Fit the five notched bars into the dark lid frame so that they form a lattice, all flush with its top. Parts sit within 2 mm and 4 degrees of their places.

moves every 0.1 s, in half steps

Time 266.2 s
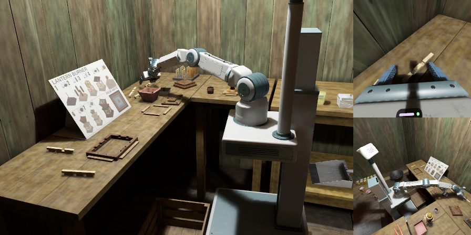C522 R447647780466562571590500544089e525589676

R499522497
R499526497
R501520498
R501508498
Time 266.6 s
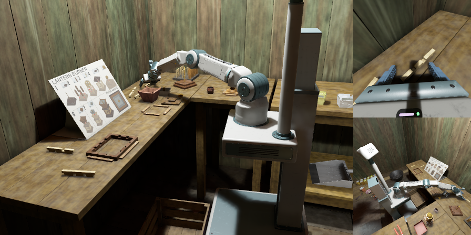C522 R447652779465562571590500544089e524590676

hold
hold
hold
R500500500500500500460
R500500500500500500460
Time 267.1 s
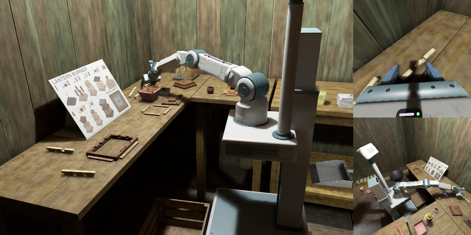C522 R447652779465562571590500544059e524590676

R500500500500500500460
R500500500500500500466
hold
hold
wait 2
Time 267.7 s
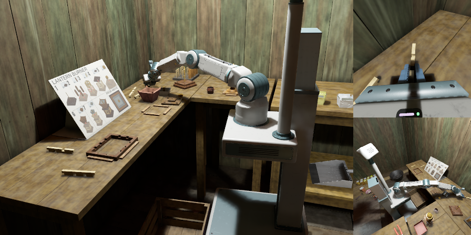C522 R447652779465562571590500544016e524591676

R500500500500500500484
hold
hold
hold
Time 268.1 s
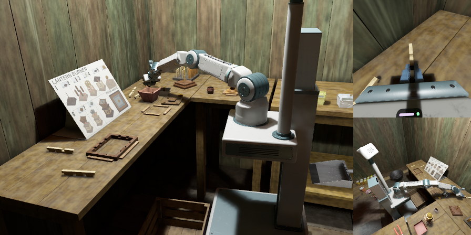C522 R447652779465562571590500544010e524591676

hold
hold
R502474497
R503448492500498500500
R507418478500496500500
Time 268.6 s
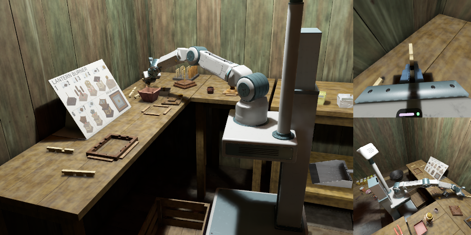C522 R447645778465562570589500545010e525586676

R511410459500494500500
R514406430500488500500e523368455
R515416404500482500500
R513434388498480499500
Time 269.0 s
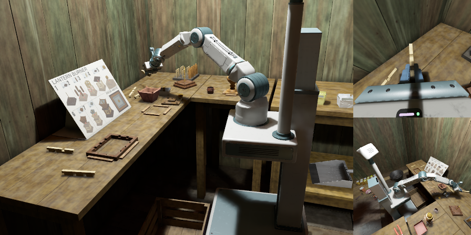C522 R450627763458561567585500553010e530561667

R510448379498478499500
R506460374498478499500
R505468368499478497500
R502476366499478497500
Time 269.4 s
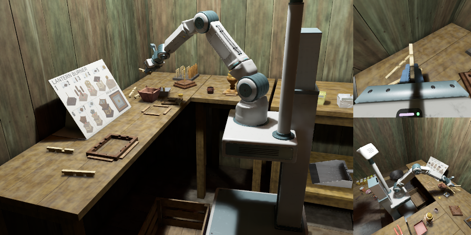C522 R452619737449562560576500565010e535541650

R499480366498478499500
R498484365498478499500
R496486364500478500500
R493490365501478498500
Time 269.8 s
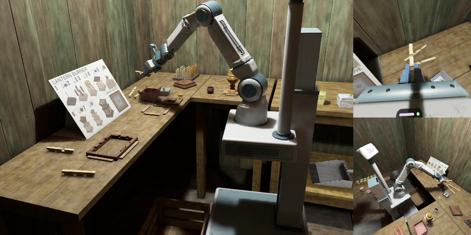C522 R451616709440562551565500576010e535530630

R491492363501480498500
R492494366498480499500e521472427
R491496363498480499500e526474433
R492496366500482500500e526480433
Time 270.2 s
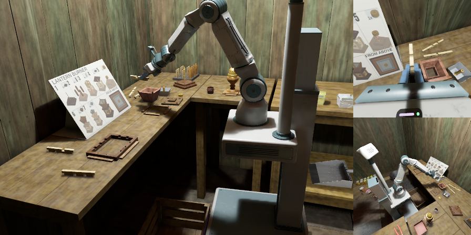C522 R450614681434563541553500585010e539524613

R490500365501482498500e521484430
R488502366501482498500
R488502368500484500500
R488504366500486500500
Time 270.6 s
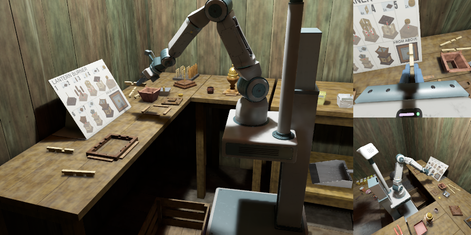C522 R447615654430562534543500590010e543521598

R488504366500486500500e513504417
R486508367500486500500e509512405
R485510366500488500500e509520395
R485510366e510530386
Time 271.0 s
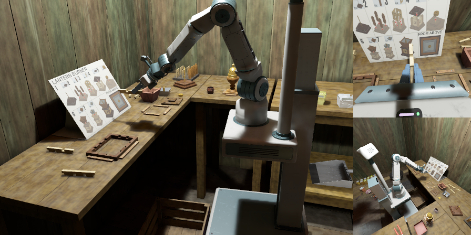C522 R444617627427563527535500594010e545523580

R484512368500496500500e514536384
R483514369e518542389
R483516369e520542403
R484520371
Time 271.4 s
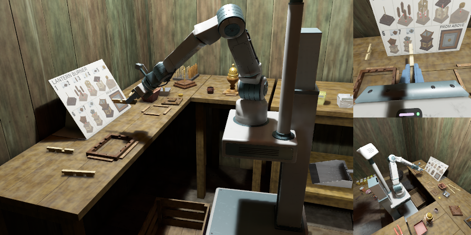C522 R441620600427563527534500594010e549531557

R483524372
R482530374
R481532376
R481536378e498536457
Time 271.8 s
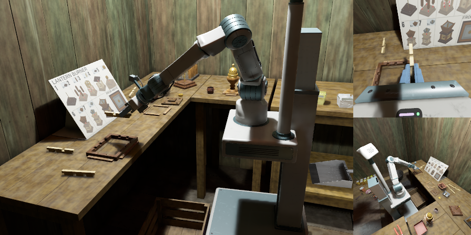C522 R437626574427563527534500594010e551539545

R481542383e490538464
R483546394e486542464
R486550411
R489550432
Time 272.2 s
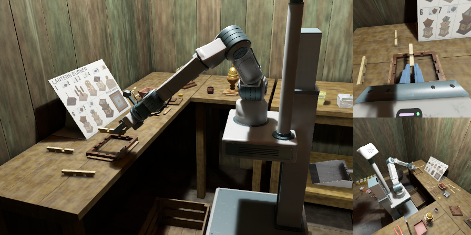C522 R433635553427563527534500594010e549547537

R491550453e483540476
R495544472e486532481
R496534488e491528482
R499520494
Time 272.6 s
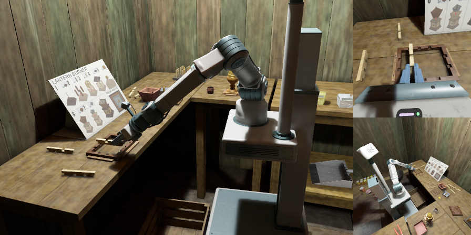C522 R432643548427563527534500594010e546554533

R500508500
hold
hold
R487500498
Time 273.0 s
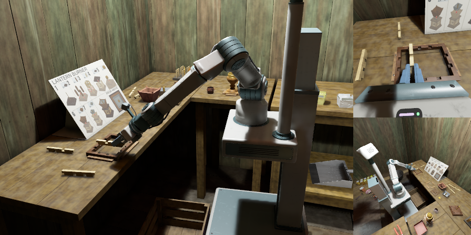C522 R432644547427563526534500594010e546555532

R475504498502500501500
R478510500
R493516500
R498512499
